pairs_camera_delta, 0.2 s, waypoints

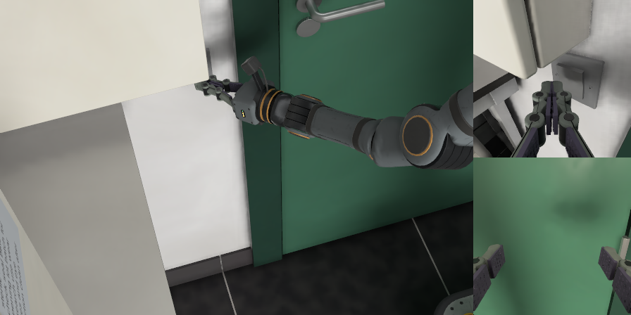R 798 -304 1475, -52 -64 56, 85 -40 34, 106. L -63 -143 1519, -81 -31 50, 56 -66 50, 0. Camera 2120, -5 -56 -83

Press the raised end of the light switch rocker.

R: position x=+0 y=+0 z=+0 rotation rx=+0.0 ry=+0.0 rz=+0.0 | L: position x=-5 y=-3 z=+4 grip=+1
